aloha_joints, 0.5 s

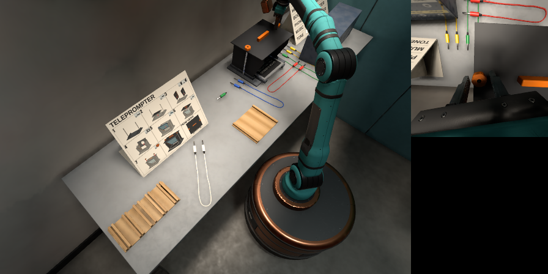R joints 48 15 75 0 89 -53, 564 -562 211, 0 0 -100, -9 100 0, 44. Base. Camera 216 742 1058, 29 -46 -84, -85 -53 0
[0.840, 0.269, 1.317, -0.002, 1.548, -0.927, 0.40, 0.000, 0.000, 0.000]

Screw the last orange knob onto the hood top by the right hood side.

[0.842, 0.269, 1.318, 0.003, 1.547, -2.191, 0.40, 0.000, 0.000, 0.000]
